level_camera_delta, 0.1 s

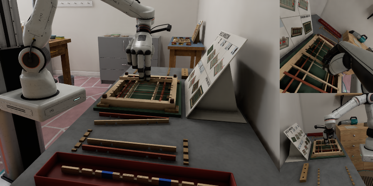R 26 252 915, 1 100 -4, -18 -4 -98, 1, tips 21 56 176, 33 78 178, 8 78 177, -14 60 80, -31 60 73. Camera 314, 0 34 94, 100 0 0

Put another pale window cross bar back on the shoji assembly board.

R500506500499500500499t501515495i498492497m500493497r500500500l501500500
